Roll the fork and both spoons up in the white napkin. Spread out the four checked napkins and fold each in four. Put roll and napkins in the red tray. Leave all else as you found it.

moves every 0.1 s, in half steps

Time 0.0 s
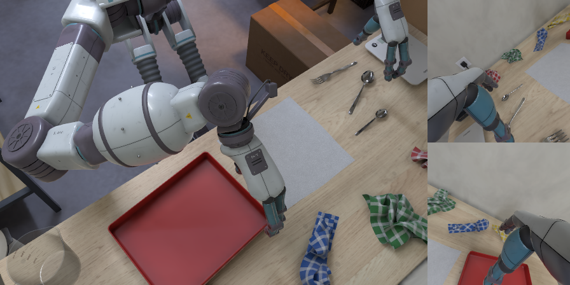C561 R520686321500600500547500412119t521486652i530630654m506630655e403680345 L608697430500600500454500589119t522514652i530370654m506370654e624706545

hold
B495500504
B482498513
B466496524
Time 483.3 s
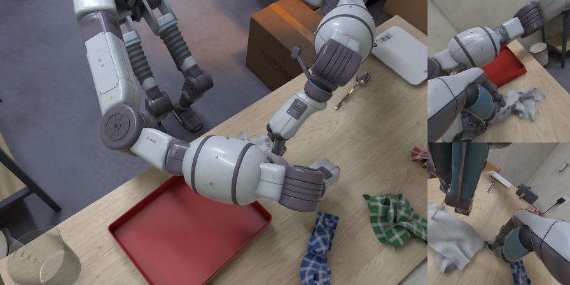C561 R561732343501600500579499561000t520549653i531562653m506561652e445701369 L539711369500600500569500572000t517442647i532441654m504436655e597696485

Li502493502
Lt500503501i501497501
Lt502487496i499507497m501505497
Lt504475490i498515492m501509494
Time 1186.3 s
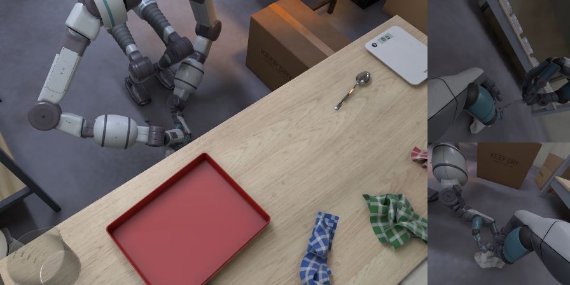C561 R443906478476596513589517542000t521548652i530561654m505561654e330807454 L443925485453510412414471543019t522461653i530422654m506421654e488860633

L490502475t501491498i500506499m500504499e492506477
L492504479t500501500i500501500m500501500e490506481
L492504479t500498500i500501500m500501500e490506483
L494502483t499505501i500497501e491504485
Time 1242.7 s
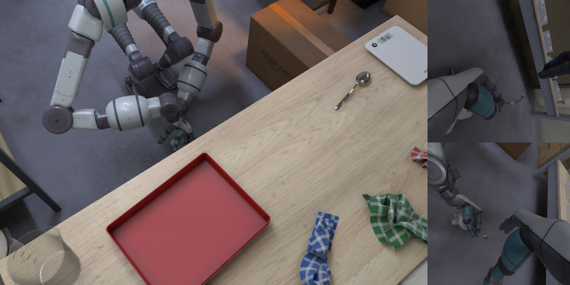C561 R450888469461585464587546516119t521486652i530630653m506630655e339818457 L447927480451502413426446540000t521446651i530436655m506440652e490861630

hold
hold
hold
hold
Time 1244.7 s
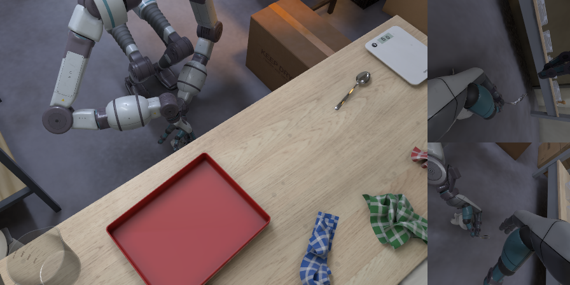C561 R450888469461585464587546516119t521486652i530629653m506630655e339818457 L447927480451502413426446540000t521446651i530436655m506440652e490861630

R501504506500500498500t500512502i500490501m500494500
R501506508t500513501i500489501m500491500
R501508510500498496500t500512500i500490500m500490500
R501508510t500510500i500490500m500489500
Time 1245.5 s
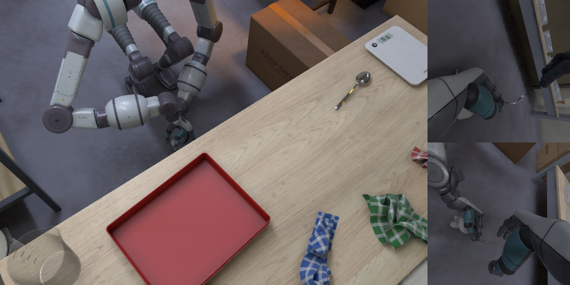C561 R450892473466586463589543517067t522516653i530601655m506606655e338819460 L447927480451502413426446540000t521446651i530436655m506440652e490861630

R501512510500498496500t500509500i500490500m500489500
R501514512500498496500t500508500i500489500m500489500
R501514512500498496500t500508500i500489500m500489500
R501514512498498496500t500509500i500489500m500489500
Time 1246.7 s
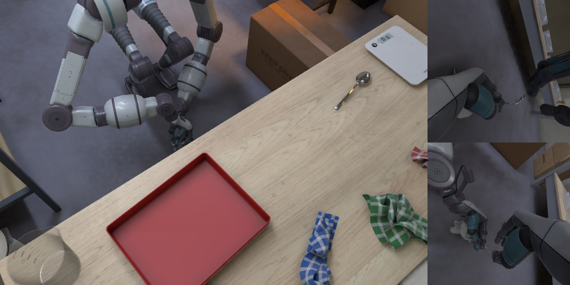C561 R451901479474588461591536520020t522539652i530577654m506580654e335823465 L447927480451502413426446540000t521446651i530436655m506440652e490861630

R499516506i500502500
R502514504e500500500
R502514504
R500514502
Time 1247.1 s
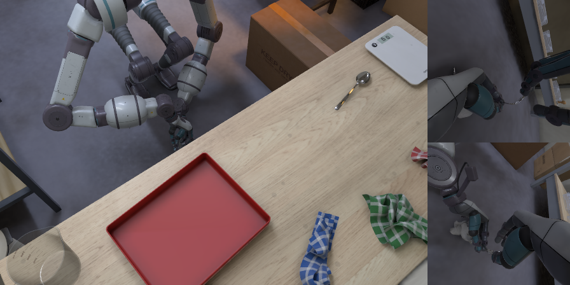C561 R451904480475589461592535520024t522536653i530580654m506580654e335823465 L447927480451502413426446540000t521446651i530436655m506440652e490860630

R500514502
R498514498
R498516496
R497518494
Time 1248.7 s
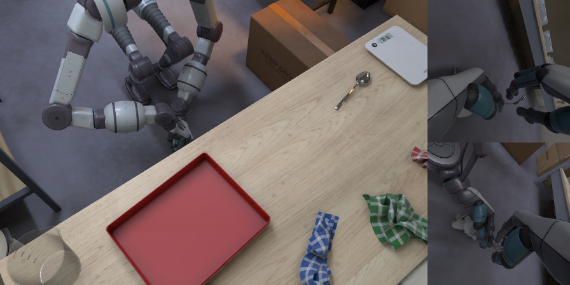C561 R449915476475589461592535520024t522536653i530580654m506580654e333824467 L447927480451502413426446540000t521446651i530436655m506440652e490860630

hold
hold
hold
hold
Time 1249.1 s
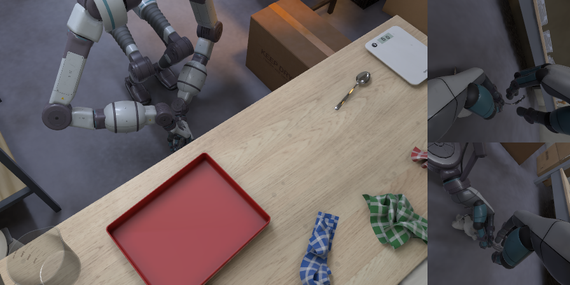C561 R449915476475589461592535520024t522536653i530580654m506580654e333824467 L447927480451502413426446540000t521446651i530436655m506440652e490860630

hold
hold
hold
hold
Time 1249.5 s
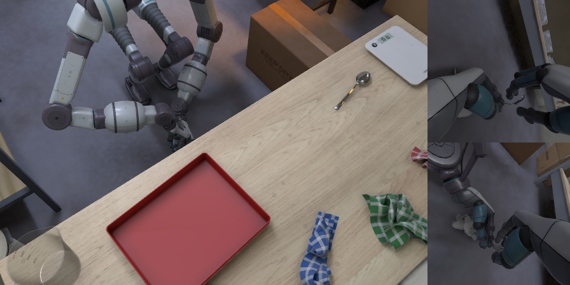C561 R449915476475589461592535520024t522536653i530580654m506580654e333824467 L447927480451502413426446540000t521446651i530436655m506440652e490860630

hold
hold
hold
hold
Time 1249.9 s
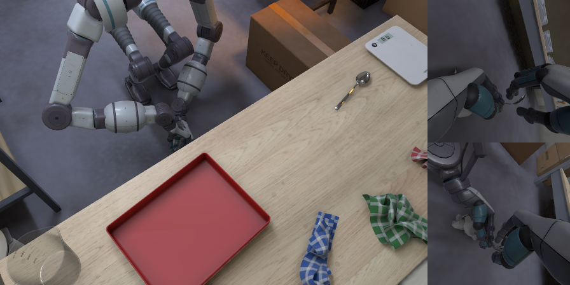C561 R449915476475589461592535520024t522536653i530580654m506580654e333824467 L447927480451502413426446540000t521446651i530436655m506440652e490860630

hold
hold
hold
hold
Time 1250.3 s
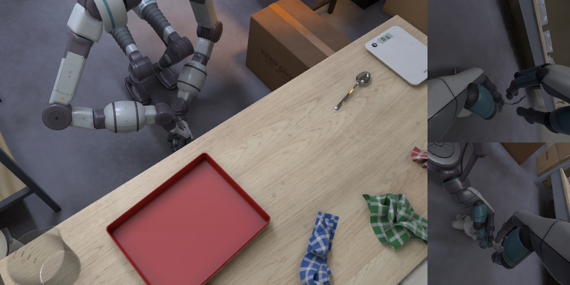C561 R449915476475589461592535520024t522536653i530580654m506580654e333824467 L447927480451502413426446540000t521446651i530436655m506440652e490860630

hold
hold
hold
hold
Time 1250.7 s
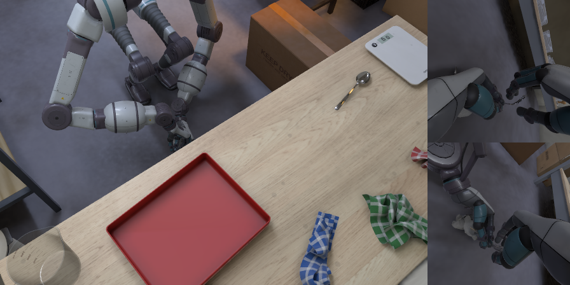C561 R449915476475589461592535520024t522536653i530580654m506580654e333824467 L447927480451502413426446540000t521446651i530436655m506440652e490860630

hold
Rt500501500
Rt500505500i500497500m500497500
Ri500496500m500496500
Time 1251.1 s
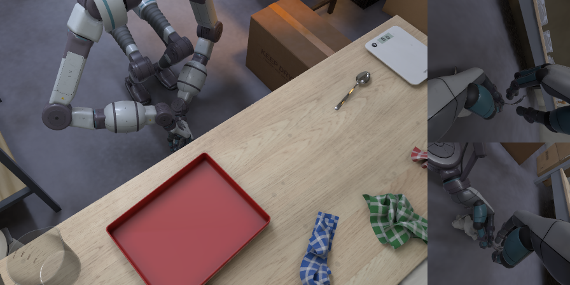C561 R449915476475589461592535520019t522539653i530578654m506578654e333824467 L447927480451502413426446540000t521446651i530436655m506440652e490860630

Rt500505500i500496500m500496500
Rt500505500i500496500m500496500
Rt499504500i500496500m500496500
Rt499505500i500496500m500496500
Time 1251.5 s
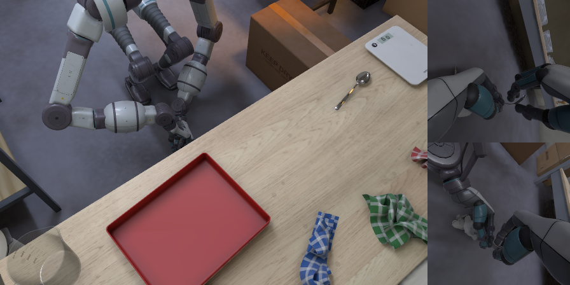C561 R449915476475589461592535520009t521544653i530573654m506573654e333824467 L447927480451502413426446540000t521446651i530436655m506440652e490860630

Rt500505500i500496500m500496500
Rt500505500i500496500m500496500
Rt500501500i500495500m500496500
Ri500501500m500496501
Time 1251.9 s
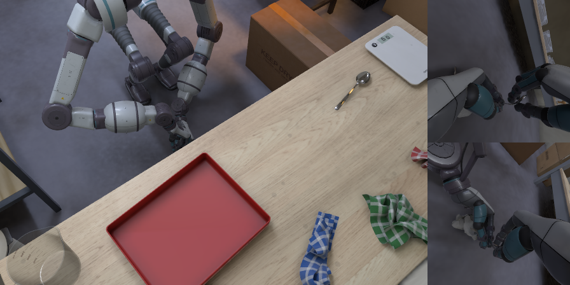C561 R449915476475589461592535520003t521546654i530570655m506569655e333824467 L447927480451502413426446540000t521446651i530436655m506440652e490860630

Rt500500499i500501499m500495500
Rt501512497i500493498m500499499
Rt502524491i499484495m500496496
Rt503527490i499483494m500495496 Lt505472487
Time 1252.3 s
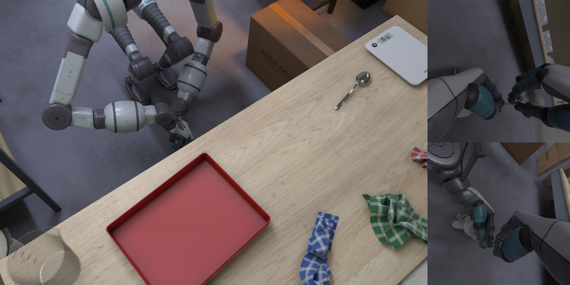C561 R449915476475589461592535520000t521549653i529569655m506568654e333824467 L447927480451502413426446540000t521446651i530436655m506440652e490860630

Rm500492496
Rt503527489i500482493
Rt504529488i500481492m501491496 Lm501506497
Rt504530487i499480491m501490495
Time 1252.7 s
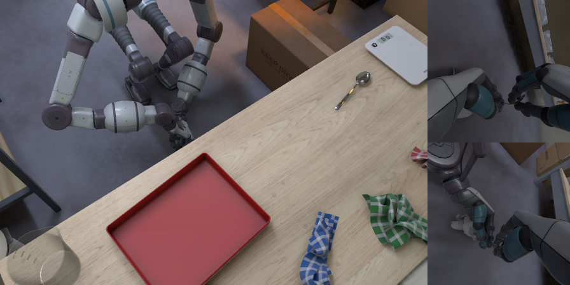C561 R449915476475589461592534520000t521549653i530569655m506568654e333824467 L447927480451502413426446540000t521446651i530436655m506440652e490860630

Rt504533485i498478490
hold
hold
hold
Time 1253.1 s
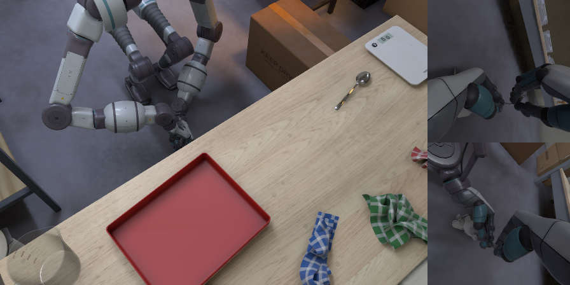C561 R449915476475589461592535520000t521550653i525568654m506568654e333824467 L447927480451502413426446540000t521446652i530436655m507440652e490860630

hold
hold
hold
hold
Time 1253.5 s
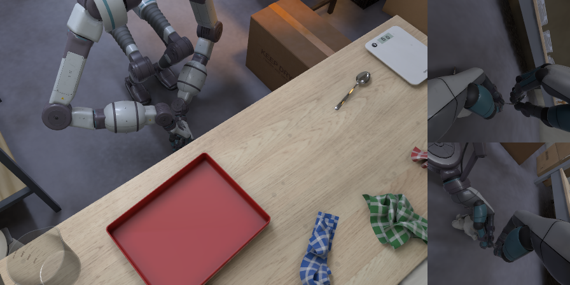C561 R449915476475589461592535520000t521550653i525568654m506568654e333824467 L447927480451502413426446540000t521446652i530436655m507440652e490860630

Rt503532485m501489494 Lt504474488i498522490m500505497
Lt503488495i499507497m499496500
Lt501511500i500489499m499487501
Lt501522502i500481500m500482502
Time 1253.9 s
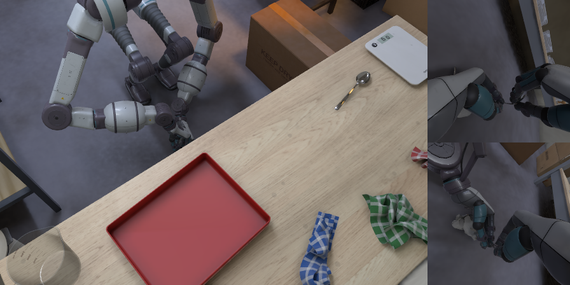C561 R449915476475589461592535520000t521550653i525568654m507568654e333824467 L447927480451502413426446540000t521450651i530431654m506432652e490860630

Lt500524503i500481500m500479503
Rt502531486i504478490 Lt500516501i499487500
Lt500506500
hold
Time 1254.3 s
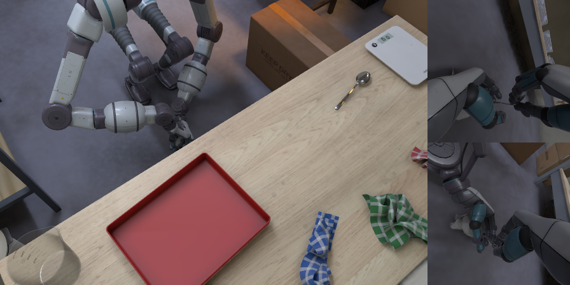C561 R449915476475589461592534520000t522549653i528568654m507568654e333824467 L447927480451502413426446540035t521470653i530415654m506415655e490860630

Ri501479491
hold
Rt500532485i498481491
Ri493485493
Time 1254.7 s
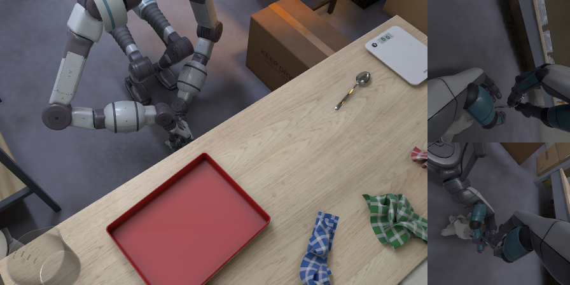C561 R449915476475589461592534520000t521548653i535565654m507570654e333824467 L447927480451502413426446540035t522470653i530414654m506414655e490860630

hold
hold
Rt506533486i498482492
hold
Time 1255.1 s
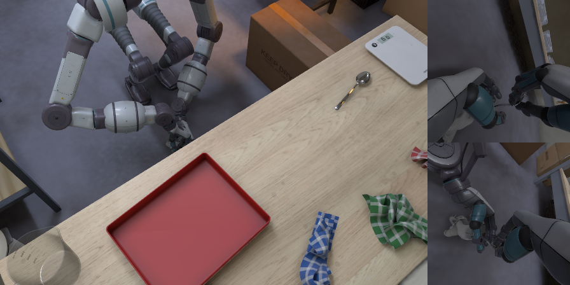C561 R449915476475589461592534520000t518549653i529566654m507569654e333824467 L447927480451502413426446540035t522470653i530414654m506414655e490860630

R500500500500500500500
hold
Rt508533486
hold
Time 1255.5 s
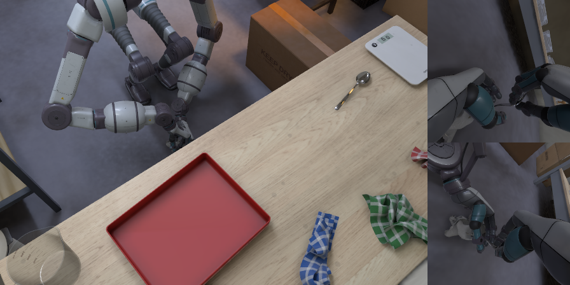C561 R449915476476589461592534521000t518549653i529566654m507569654e333824467 L447927480451502413426446540035t522470653i530414654m506414655e490860630

hold
hold
L503500506
Rt509533485 L509498515
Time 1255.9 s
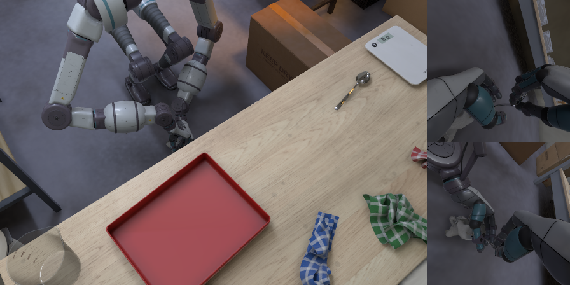C561 R449915476476589461592534521000t518549653i529567654m507569654e333824467 L447927481451502413426446540035t522470653i530414654m506414655e490860630

L512496523
L514496525
L517496530
L519494534
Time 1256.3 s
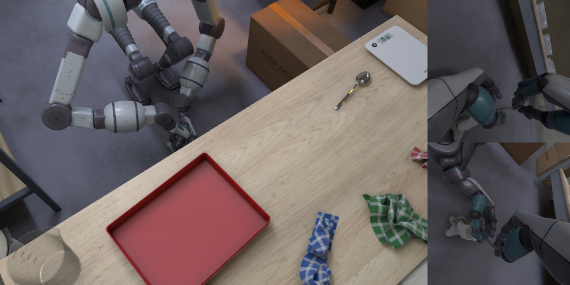C561 R449915476476589461592534521000t518549653i529567654m507569654e333824467 L451926487452502413426446540035t522470653i530414654m506414655e493859635

L517494536e524488526
Rt510533485i500481491m500487493 L517496534e528486525
L517494530
L517496528
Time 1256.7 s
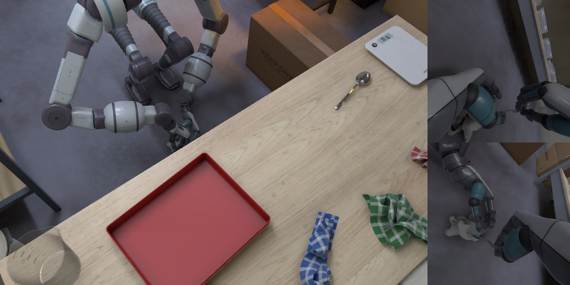C561 R449915476476589461592534521000t518549653i526566653m506569654e333824467 L454925494452503413426446539035t522470653i530414654m506414655e498856641

L512496521
L509498515
L505500509
L502500504
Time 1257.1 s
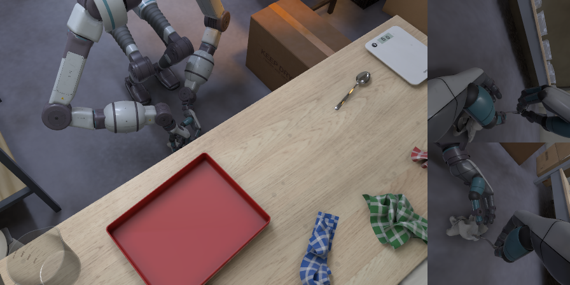C561 R449915476475589461592534521000t518549653i526566653m506569654e333824467 L456924496451502413426446540035t522470653i530414654m506414655e500854644

hold
hold
hold
hold
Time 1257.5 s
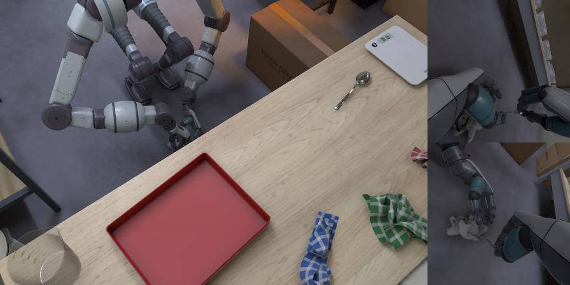C561 R449915476475589461592534521000t518549653i526567654m506569654e333824467 L456924496451502413426446540035t522470653i530414654m506414655e500854644

Rt511533485i503480491m500488494
hold
Ri499482492
Rt505534484i492487494
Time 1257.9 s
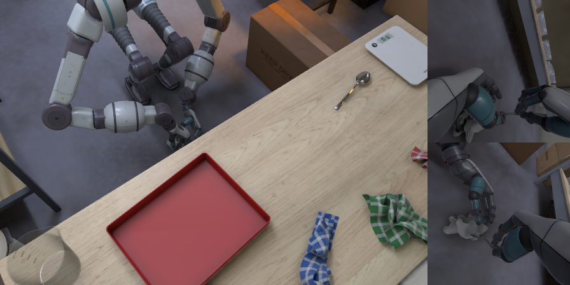C561 R449915476475589461592534520000t523548654i534566654m505569654e333824467 L456924496451502413426446540035t522470653i530414654m506414655e500854644

hold
Rt505534485i497483493
hold
Rt505533485i498481491
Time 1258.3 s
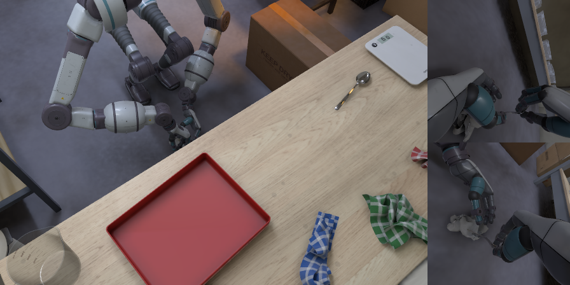C561 R449915476475589461592534521000t523548653i531567654m505569654e333824467 L456924496451502413426446540035t522470653i530414654m506414655e500854644

hold
hold
hold
hold
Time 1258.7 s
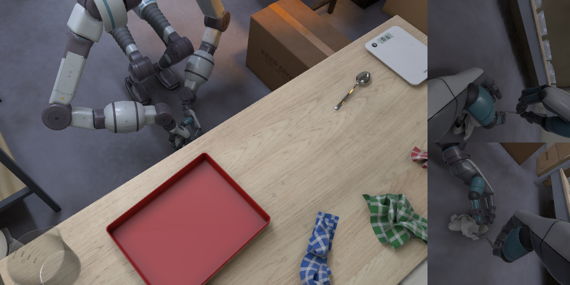C561 R449915476475589461592534521000t523549653i528567654m505568654e333824467 L456924496451502413426446540035t522470653i530414654m506414655e500854644

hold
Rt504533485
hold
hold
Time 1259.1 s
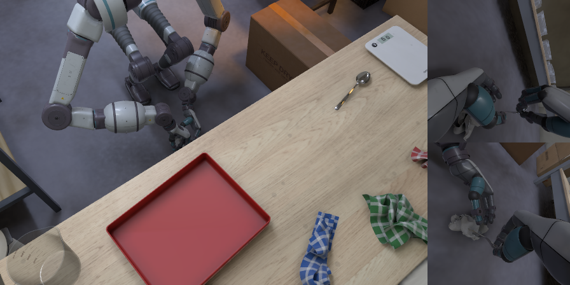C561 R449915476475589461592534521000t523549653i528567654m505568654e333824467 L456924496451502413426446540035t522470653i530414654m506414655e500854644

hold
hold
hold
Rt503533485
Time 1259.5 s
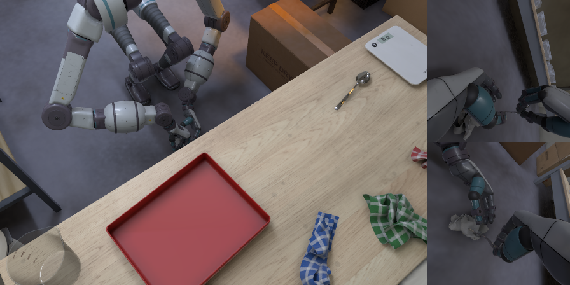C561 R449915476475589461592534521000t523549653i528567654m505568654e333824467 L456924496451502413426446540035t522470653i530414654m506414655e500854644

hold
hold
hold
hold
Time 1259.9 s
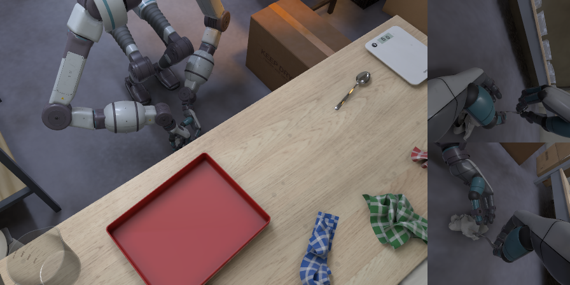C561 R449915476475589461592534521000t523549653i528567654m505568654e333824467 L456924496451502413426446540035t522470653i530414654m506414655e500854644

Rt502532485
hold
hold
hold
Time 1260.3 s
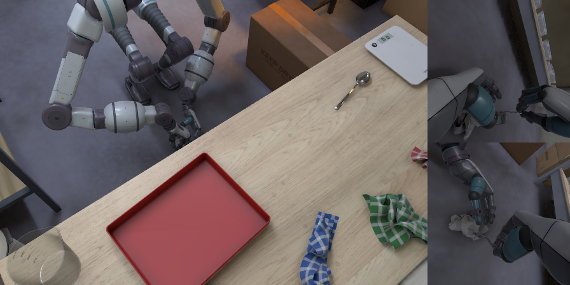C561 R449915476475589461592534521000t522549653i528567654m505568654e333824467 L456924496451502413426446540035t522470653i530414654m506414655e500854644

hold
hold
hold
hold
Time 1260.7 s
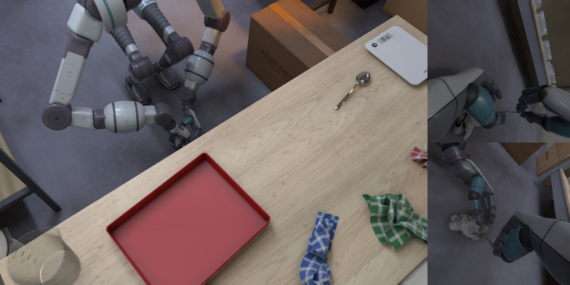C561 R449915476475589461592534521000t522549653i528567654m505568654e333824467 L456924496451502413426446540035t522470653i530414654m506414655e500854644

Rt501532486
hold
hold
hold
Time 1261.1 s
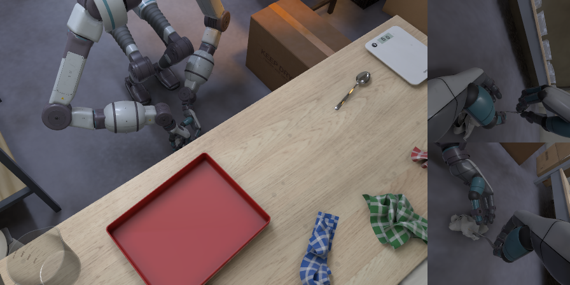C561 R449915476475589461592534521000t522549653i528567654m505568654e333824467 L456924496451502413426446540035t522470653i530414654m506414655e500854644

hold
hold
hold
hold
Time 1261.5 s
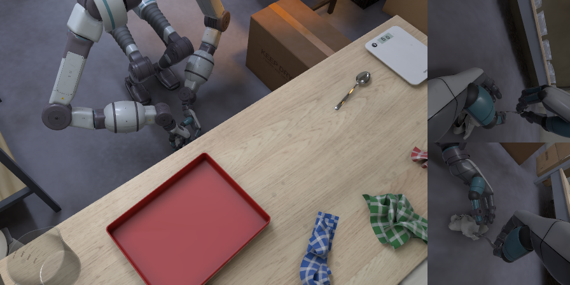C561 R449915476475589461592534521000t522549653i528567654m505568654e333824467 L456924496451502413426446540035t522470653i530414654m506414655e500854644

Rt500532485i501480491
hold
Ri499482492 Le489502505
Ri494487494 Le468504515
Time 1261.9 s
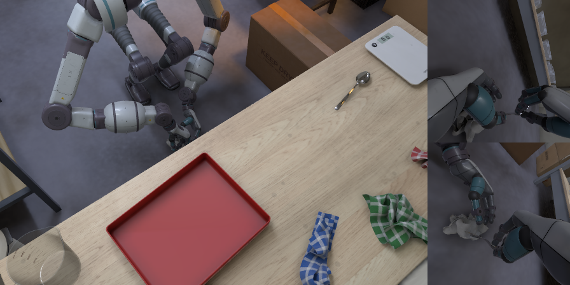C561 R449915476475589461592534520000t521547653i534565654m505569654e333824467 L456924496451502413426446540035t522470653i530414654m506414655e499854644

L498500500e452504522
Ri496485493 Le446504521
Rt504533486i498483492 Le448502521
R500502498500500500500 L502498502500500500500e452500520
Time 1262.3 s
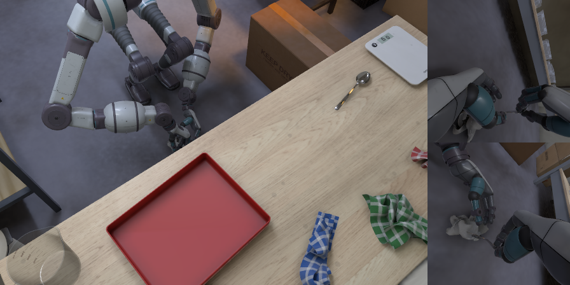C561 R449915476476589461592534521000t518548653i529566654m505569654e333824467 L456924496451502413426446540035t522470653i530414654m506414655e489855648

R500502498502500500500i500482492 L505494509501504494500t500499500i500501500e468496523
R500502498504502498500 L509488513503508490500e485492527
R500502498506502499500 L512484517503510486500e499488530
R500502496506502499500 L516480520502512484500e505484531
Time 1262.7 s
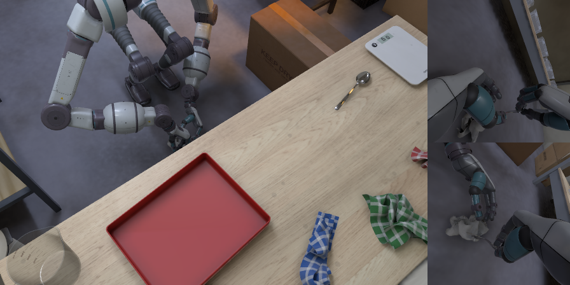C561 R449915476476590464592533521000t518548653i529566654m505569654e332823467 L458922499446508416425451544034t522469653i530415654m506414655e485854654

R503502494508502499500t507533486 L516478524502516482500e503482534
R503504494508504499500 L518476524504518480500e492482537
R503504494510504497500 L516474524504518478500e464484541
R503504494510504497500 L516474524502518478500e436486538
